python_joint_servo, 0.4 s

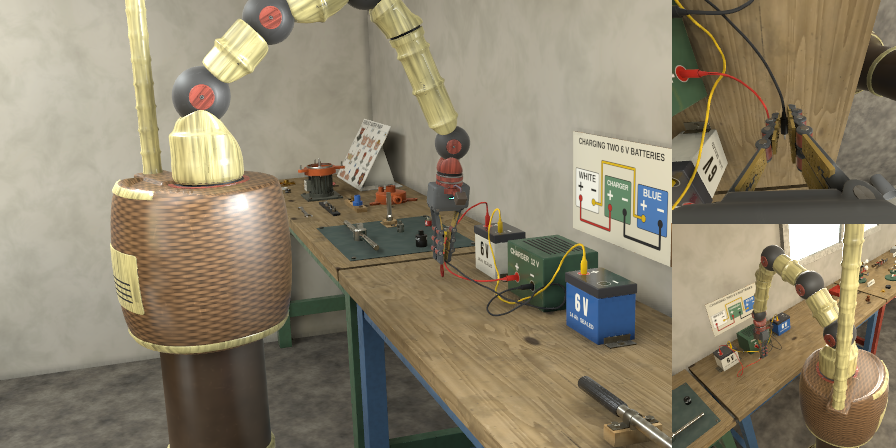R joints 23 45 18 94 14 27 -108, 555 -187 113, -3 13 -99, -95 30 7, 11. Torso joints 429. Base. Camera -697 -1695 643, 52 83 -22, 84 -54 -6
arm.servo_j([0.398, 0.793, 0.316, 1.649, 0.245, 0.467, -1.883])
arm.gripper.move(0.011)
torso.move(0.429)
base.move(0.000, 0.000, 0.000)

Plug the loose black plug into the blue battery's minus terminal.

arm.servo_j([0.449, 0.730, 0.279, 1.669, 0.336, 0.597, -1.610])
arm.gripper.move(0.000)
